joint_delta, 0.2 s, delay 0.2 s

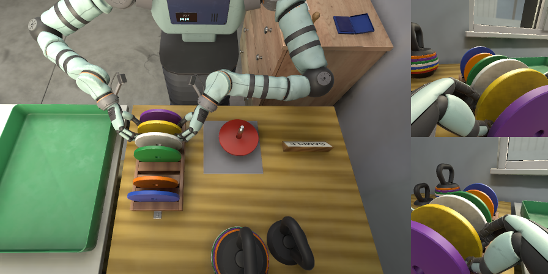R joints 17 68 -20 131 58 -42 87, 458 -185 80, 9 70 -70, 100 -6 7, 17, tips 13 25 104, 20 54 105, 5 55 105. L joints 68 41 -74 123 28 -71 149, 457 -65 79, 8 -74 -67, -100 -6 -6, 17, tips 12 -24 104, 20 -54 105, 5 -54 105. Torso joints 179. Base. Camera 773 9 715, -42 2 -91, 0 100 2

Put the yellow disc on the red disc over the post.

R504497498499501497501501t500500500i500500500m500500500 L500501500500499500500499t500499499i500500500m500500500 B500500500
